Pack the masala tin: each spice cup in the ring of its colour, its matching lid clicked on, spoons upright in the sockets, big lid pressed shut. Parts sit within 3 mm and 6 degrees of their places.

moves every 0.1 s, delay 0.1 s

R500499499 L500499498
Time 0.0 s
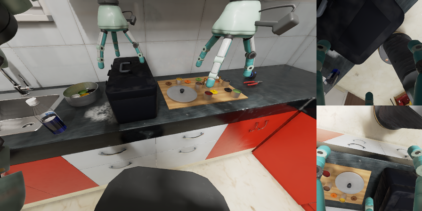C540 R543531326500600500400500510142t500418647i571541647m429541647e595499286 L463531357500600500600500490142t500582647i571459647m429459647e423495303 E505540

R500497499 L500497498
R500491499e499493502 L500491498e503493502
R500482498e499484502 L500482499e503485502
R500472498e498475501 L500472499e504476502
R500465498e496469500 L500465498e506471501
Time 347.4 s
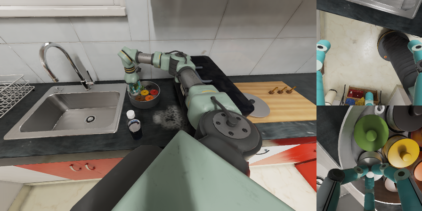C548 R458620391500600500556500417010t500490645i511507645m487508645e524559364 L375527278500600500567500574142t500582647i571459647m429459647e394492214 E452548

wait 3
Rt500504498i492496496m507497496
Rt500499500i499500500m501500500
Rt500498500i501501500m499501500
Rt500497500i502501500m498501500
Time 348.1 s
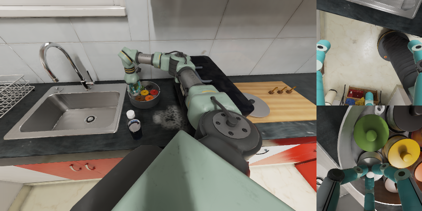C548 R458620391500600500556500417012t500488645i512508646m486509646e524559364 L375527278500600500567500574142t500582647i571459647m429459647e394492214 E452548

Rt500497500i503502500m497502500
Rt500494500i505502500m495502500
Rt500494501i507503501m494503501
Rt500493501i507503501m493503501
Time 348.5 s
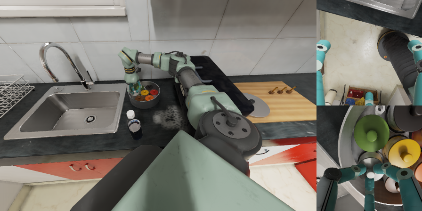C548 R458620391500600500556500417021t500483645i515510645m483510645e524559364 L375527278500600500567500574142t500582647i571459647m429459647e394492214 E452548

R501492498t500494502i507503502m494503502
R501480498t500494502m495502502
R501465492500499500500t500497501i502500501m499500501
R502451481500497500500t500504498i496497498m504497498
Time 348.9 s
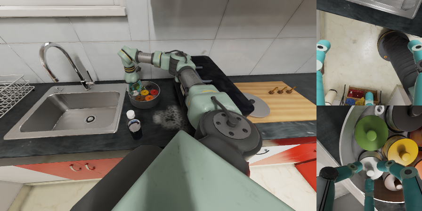C548 R458616390500600500556500417034t500476647i522512647m477513647e524557364 L375527278500600500567500574142t500582647i571459647m429459647e394492213 E452548

R504449465500495500500t500502500i497499500m504498500
R507453450500492500500t500504498i495498498m505498498
R508459440500491499500t500507497i491496496m509495496
R509464435499490499500t500499500i500500501m500500501e510488500
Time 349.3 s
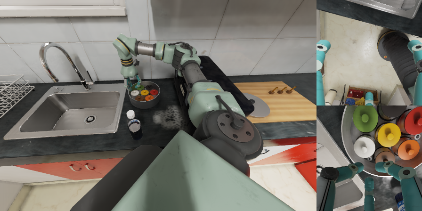C548 R459601378499600501562501421021t500482645i516509645m484510645e529549364 L375527278500600500567500574142t500582647i571459647m429459647e394492214 E452548

R508465434499489499500m498501502
R508465433499488500500
R508463434499488500500
R509460436500488500500
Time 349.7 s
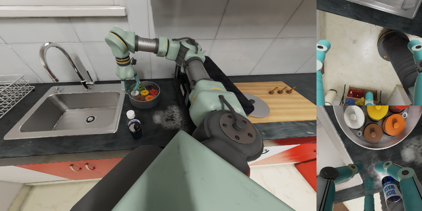C548 R462591358500600500571501429026t500479646i518510647m482510647e531545364 L375527278500600500567500574142t500582647i571459647m429459647e394492214 E452548

R508455439500489500500
R508451443500490499500
R506453450499491499500
R505460460499492499500
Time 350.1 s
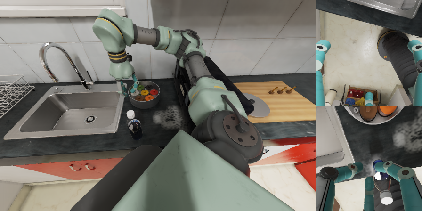C548 R464577341500600501578501438026t500479646i518510647m482510647e528537363 L375527278500600500567500574142t500582647i571459647m429459647e394492214 E452548

R504471472499494500500
hold
hold
hold
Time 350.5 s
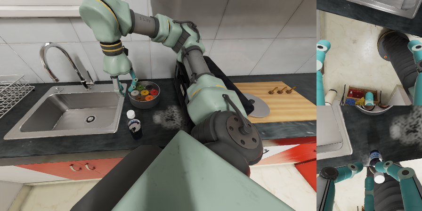C548 R465570334500600500581500442026t500479646i518510647m482510647e525533362 L375527278500600500567500574142t500582647i571459647m429459647e394492214 E452548

hold
hold
hold
B497497500
B492493500
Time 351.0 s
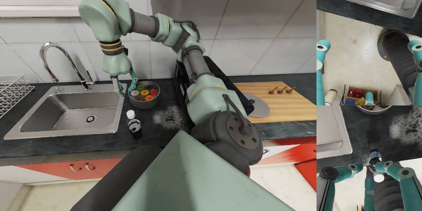C548 R465570334500600500581500442026t500479646i518510647m482510647e526533362 L375527278500600500567500574142t500582647i571459647m429459647e395492214 E452548

B487487501
B481482501
B476477501
B471472501
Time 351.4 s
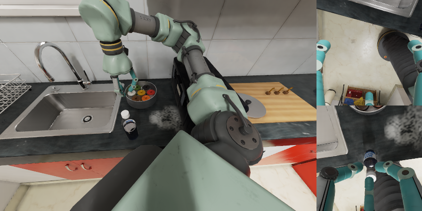C548 R466570334500600500581500442026t500479646i518510647m482510647e527533362 L376527278500600500567500574142t500582647i571459647m429459647e395492213 E452548

B466468502
B462464502
B458461502
B455457502
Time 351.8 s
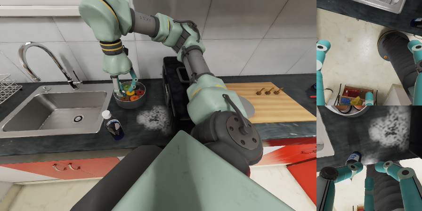C548 R465570334500600500581500442026t500479646i518510647m482510647e526533362 L375527278500600500567500574142t500582647i571459647m429459647e395492213 E452548

B452454502
B450452502
B448451502
B447450502
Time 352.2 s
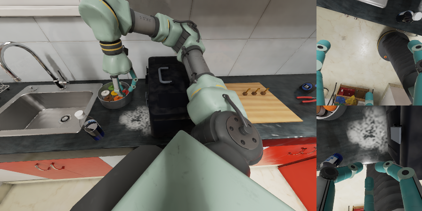C548 R465570334500600500581500442026t500479646i518510647m482510647e526533362 L375527278500600500567500574142t500582647i571459647m429459647e394492214 E452548

B447449502
B447450502
B448450502
B449451502
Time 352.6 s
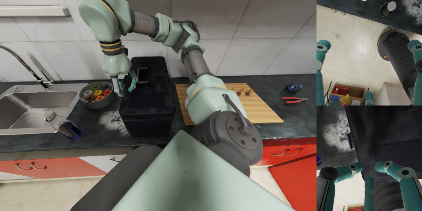C548 R465570334500600500581500442026t500479646i518510647m482510647e525533362 L375527278500600500567500574142t500582647i571459647m429459647e394492214 E452548

B451453503
B454456502
B457459502
B460463502
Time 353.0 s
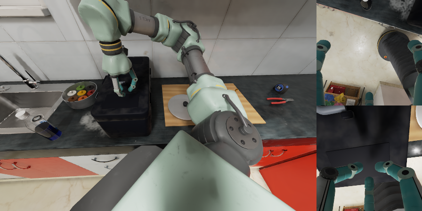C548 R465570334499600500581500442026t500479646i518510647m482510647e524533362 L375527278500600500567500574142t500582647i571459647m429459647e393492214 E452548

B464466502
B469470501
B474475501
L499500499 B479480501
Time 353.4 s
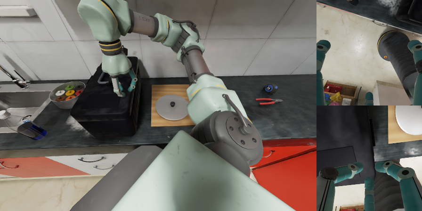C548 R464570334499600500581500442026t500479646i518510647m482510647e524533362 L374527278500600500567500574142t500582647i571459647m429459647e393492214 E452548

B484485501
B489490500
hold
hold
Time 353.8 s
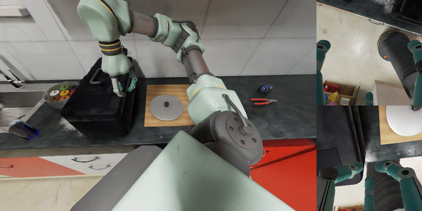C548 R464570334499600500581500442026t500479646i518510647m482510647e524533362 L374527278500600500567500574142t500582647i571459647m429459647e393492214 E452548

hold
hold
hold
hold
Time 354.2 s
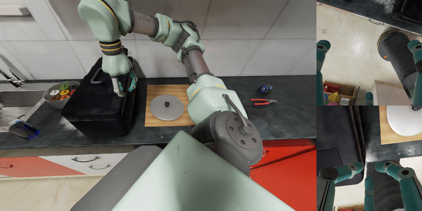C548 R465570334500600500581500442026t500479646i518510647m482510647e526533362 L375528278500600500567500574142t500582647i571459647m429459647e395492214 E452548

R513504505500498500500t500493501i506504500m494504500
R524510512500496500500t500491501i508505500m492505500
R538517521500493500500t500493500m493504500 L499500499
R550522526500491500500
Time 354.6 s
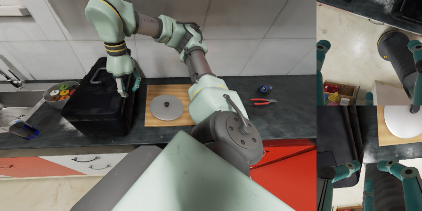C548 R470572337500600500583500445041t500471647i524514647m476514647e532535363 L375527278500600500567500574142t500582647i571459647m429459647e394492214 E452548

R558525530500490500500
R561527531500490500500
R562526532501490500500
R562526532501490500500
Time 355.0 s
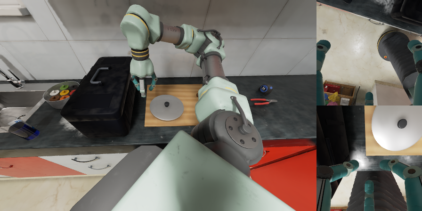C548 R488581347499600500589500454044t500470646i526515647m474515647e554541361 L375527278500600500567500574142t500582647i571459647m429459647e394492214 E452548

R562524532501489500500
R563523532501489499500
R563522533500489499500
R564521533500489499500
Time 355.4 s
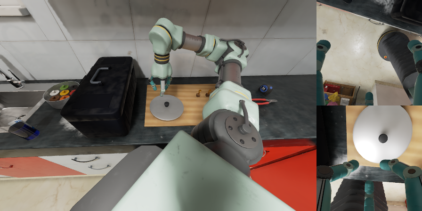C548 R507589358499600500593501464044t500470646i526515647m474515647e576546353 L375527278500600500567500574142t500582647i571459647m429459647e394492214 E452548

R564520533500489500500
R564519533501489500500
R564519533501489500500
R564519533501488499500
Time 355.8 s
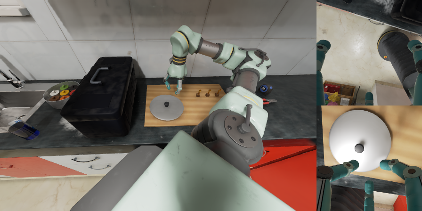C548 R527595368499600500597501475044t500470646i526515647m474515647e591551343 L374527278500600500567500574142t500582647i571459647m429459647e393492214 E452548

R564519534501489499500
R564519534501489499500e523507475
R565519534501489500500e519506479
R565519533501489500500e516505482
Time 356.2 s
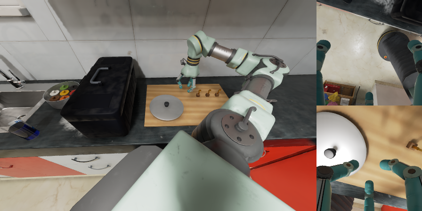C548 R546602380499600500599501487044t500470646i526515647m474515647e600553335 L374527278500600500567500574142t500582647i571459647m429459647e393492214 E452548

R564518533501489500500e512503486
R562518531501489499500
R553515527501491499500
R542511520501493499500
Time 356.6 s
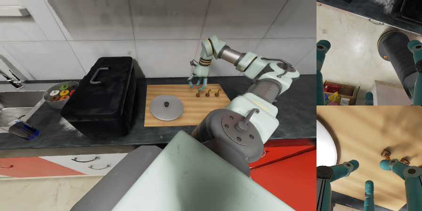C548 R565608390499600500600501499044t500470646i526515647m474515647e603554330 L374527278500600500567500574142t500582647i571459647m429459647e393493214 E452548

R526506512
hold
hold
R502499500500499500500
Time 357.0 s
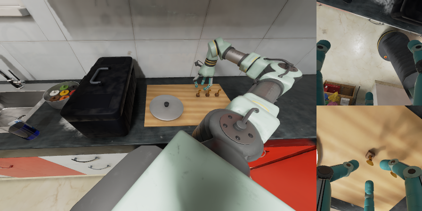C548 R572610393500600500600500502044t500470646i526515647m474515647e604554330 L374528278500600500567500574142t500582647i571459647m429459647e393493214 E452548

hold
hold
hold
R497509498
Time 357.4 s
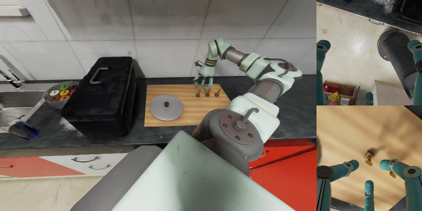C548 R572610393500600500600500503044t500470646i526515647m474515647e603554330 L374528278500600500567500574142t500582647i571459647m429459647e393493214 E452548

R495519498
R495525498
R497524499
R499516499
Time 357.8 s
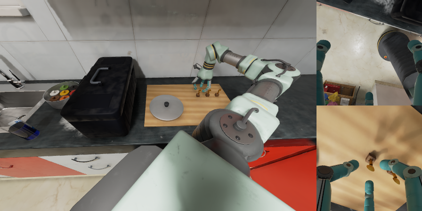C548 R571617393500600500600500503044t500470646i526515647m474515647e603555331 L374527278500600500567500574142t500582647i571459647m429459647e393493214 E452548

R500508499
hold
hold
hold
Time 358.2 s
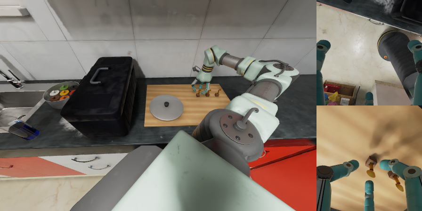C548 R571619394500600500600500503044t500470646i526515647m474515647e603555331 L374527278500600500567500574142t500582647i571459647m429459647e393493214 E452548

Ri492495499m507496500
Ri495497501m506497501
Ri494497501m506497501
Ri494497501m506497501
Ri494497501m506496501
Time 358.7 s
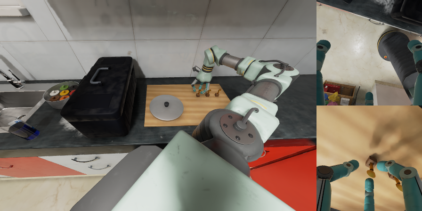C548 R571619394500600500600500503035t500470646i520512648m480512648e603555331 L374527278500600500567500574142t500582647i571459647m429459647e393493214 E452548

Ri493496500m507496500
Ri492495498m508495498
Ri491494497m509494497
Ri492495497m508495497
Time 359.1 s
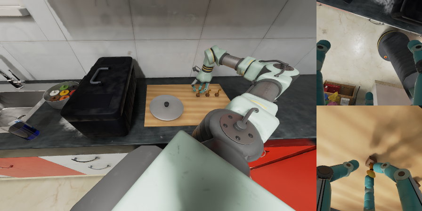C548 R571619394500600500600500503022t500470646i512507647m488507648e603555331 L374527278500600500567500574142t500582647i571459647m429459647e393493214 E452548

hold
Ri493497497m507497497
Ri491497497m510497496
Ri490498497m511498496
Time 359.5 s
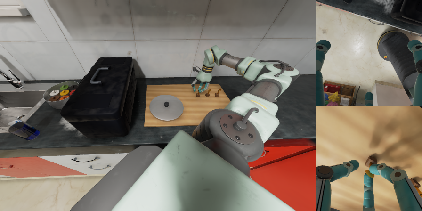C548 R571619394500600500600500503016t500470646i509504646m491503646e603555331 L374527278500600500567500574142t500582647i571459647m429459647e393493214 E452548

Ri489499496m512499495
Ri487499495m514499494
R500493498i485499492m515499492
R500488498e499501501
R500482498e499501501
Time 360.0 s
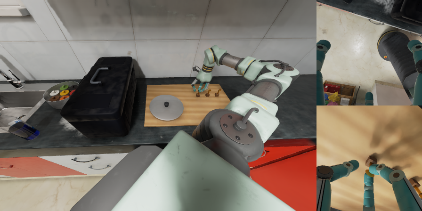C548 R571618393500600500600500503015t500470646i508504647m492503647e603555330 L374527278500600500567500574142t500582647i571459647m429459647e393493214 E452548

R500478499
R500468499i495499498m504499498
R499458498i493499496m506499497
R491448494i491498495m509499495
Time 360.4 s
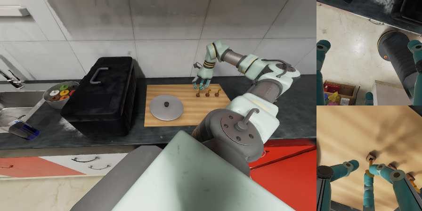C548 R571610393499600500600501503016t500470646i508504647m491503647e603554330 L374527278500600500567500574142t500582647i571459647m429459647e393493214 E452548

R480445488500498500500i489498494m511499494
R464454479500497500500i487498493m514499493
R450468472500495499500i485499493m515500493e491497512
R441479467500494499500e488501516
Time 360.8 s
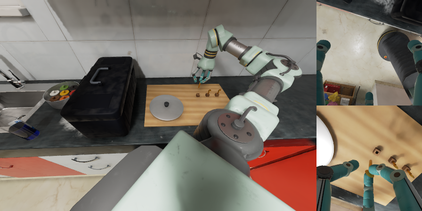C548 R562595389500600500600500505015t500470646i508503646m492503646e602551332 L374528278500600500567500574142t500582647i571459647m429459647e393493214 E452548

R437484465500494500500
R436485464500494500500
R436486463499494500500
R435486463499494500500
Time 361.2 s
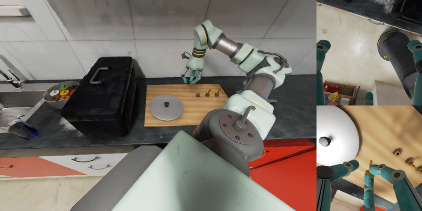C548 R542591378500600501599500512015t500470646i508504646m492504646e597551338 L374527278500600500567500574142t500582647i571459647m429459647e393492214 E452548

R435487463499494501500
R435487463500494501500
R435487463500494501500
R436486463500494500500
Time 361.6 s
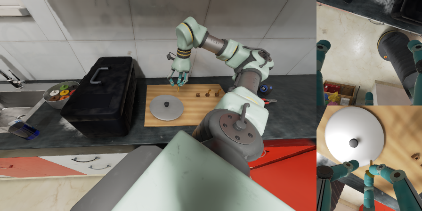C548 R522587368500600500598500518015t500470646i508504646m492504646e586550347 L374527278500600500567500574142t500582647i571459647m429459647e394492214 E452548

R436486463500494500500e446489532
R436483464500493500500
R437479464500493500500
R439473465499493500500
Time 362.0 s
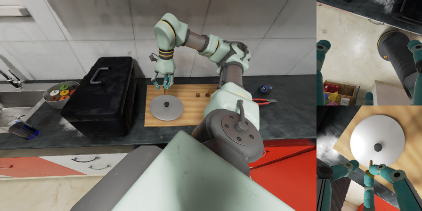C548 R502583357500600501597500525015t500470646i508504646m492504646e568546357 L375528278500600500567500574142t500582647i571459647m429459647e394492214 E452548

R441468466500494501500
R444462467500494501500
R445458468500494501500
R447456469500494500500
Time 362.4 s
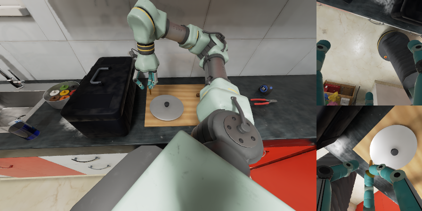C548 R484573347500600501595500532015t500470646i508504646m492504646e548539362 L375528278500600500567500574142t500582647i571459647m429459647e394492214 E452548

R449457470500494500500
R456463474500495500500
R466471479500496500500e460473493
R479481486
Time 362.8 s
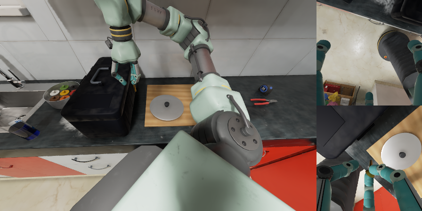C548 R470561339500600500593500537015t500470646i508504646m492504646e530529362 L375528278500600500567500574142t500582647i571459647m429459647e394492214 E452548

hold
hold
hold
hold
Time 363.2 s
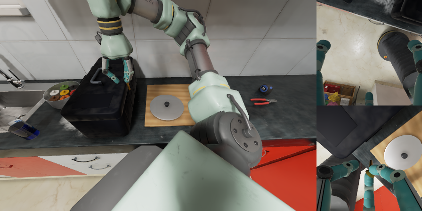C548 R467558338500600500593500538015t500470646i508504646m492504646e527526361 L375527278500600500567500574142t500582647i571459647m429459647e394492214 E452548

hold
hold
B503503500
B508507500
L499500498 B513512500
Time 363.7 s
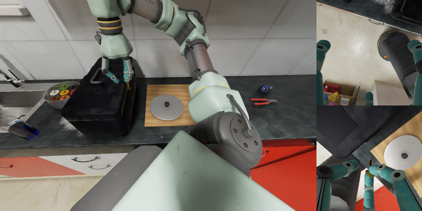C548 R467558338500600500593500538015t500470646i508504646m492504646e526526361 L375527278500600500567500574142t500582647i571459647m429459647e392492214 E452548

B519518500
B525523499
B530527499
B534532500
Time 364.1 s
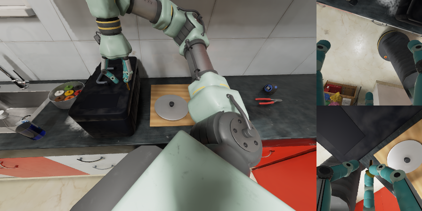C548 R466558338500600500593500538015t500470646i508504646m492504646e523526361 L374527278500600500567500574142t500582647i571459647m429459647e391493214 E452548

B538536500
B542539499
B545542499
B548545499
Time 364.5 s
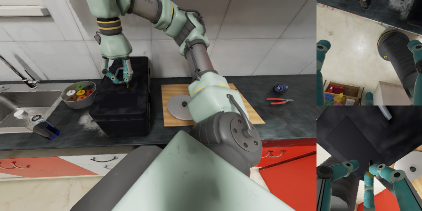C548 R467558338500600500593500538015t500470646i508504646m492504646e523526361 L374527278500600500567500574142t500582647i571459647m429459647e390492214 E452548

B551547499
B553548499
B553550499
B554550499
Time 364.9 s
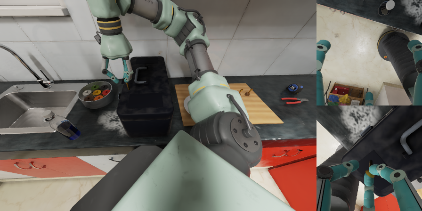C548 R467558338500600500593500538015t500470646i508504646m492504646e523526360 L375527278500600500567500574142t500582647i571459647m429459647e390492214 E452548

B554550499
B553549500
B551548500
B550546499
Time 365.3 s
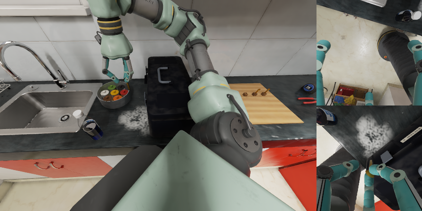C548 R467558338500600500593500538015t500470646i508504646m492504646e524526361 L375527278500600500567500574142t500582647i571459647m429459647e391492214 E452548

B547544499
B544541499
B540538499
B537534499
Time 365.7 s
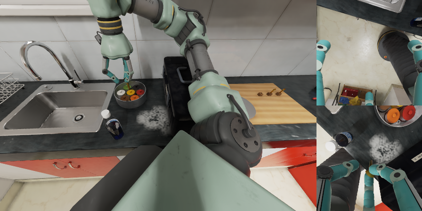C548 R467558337500600500593500538015t500470646i508504646m492504646e526526361 L375527278500600500567500574142t500582647i571459647m429459647e392492214 E452548

B532530500
B527525500
B522520500
B517515500
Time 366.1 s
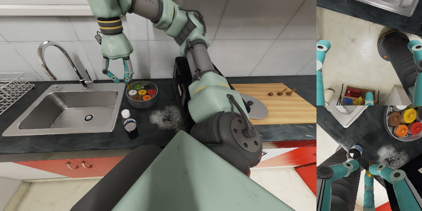C548 R467558337500600500593500538015t500470646i508504646m492504646e527526361 L375527278500600500567500574142t500582647i571459647m429459647e394492214 E452548

B511510500
B505505499
hold
hold
